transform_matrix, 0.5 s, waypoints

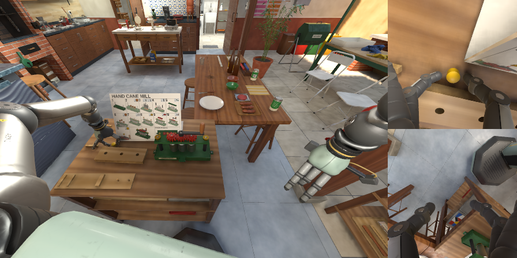R 414 -319 232, 1 0 -100, -81 59 -1, 61, tips 0 -40 145, 23 103 129, 0 38 147, -23 102 129. L 510 626 18, 1 -1 -100, 39 -92 1, 36, tips 0 28 145, 23 -100 131, 0 -26 146, -23 -102 130. Base. Camera 133 18 669, 68 15 -72, 22 -98 0
right matrix: -0.592 -0.806 0.009 0.414 -0.806 0.592 0.004 -0.319 -0.008 -0.005 -1.000 0.232; gripper: 0.061; thumb: 0.000 -0.040 0.145; index: 0.023 0.103 0.129; middle: 0.000 0.038 0.147; ring: -0.023 0.102 0.129
left matrix: 0.922 0.387 0.011 0.510 0.387 -0.922 -0.010 0.626 0.006 0.014 -1.000 0.018; gripper: 0.036; thumb: 0.000 0.028 0.145; index: 0.023 -0.100 0.131; middle: 0.000 -0.026 0.146; ring: -0.023 -0.102 0.130
base: 0.000 0.000 0.000

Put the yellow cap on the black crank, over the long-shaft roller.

right matrix: -0.592 -0.806 0.009 0.415 -0.806 0.592 0.004 -0.318 -0.008 -0.005 -1.000 0.232; gripper: 0.060; index: 0.023 0.103 0.128; middle: 0.000 0.039 0.147
left matrix: 0.922 0.387 0.011 0.510 0.387 -0.922 -0.012 0.627 0.006 0.015 -1.000 0.017; gripper: 0.021; thumb: 0.000 0.022 0.144; index: 0.023 -0.103 0.129; middle: 0.000 -0.020 0.145; ring: -0.023 -0.102 0.129
base: 0.000 0.000 -0.001
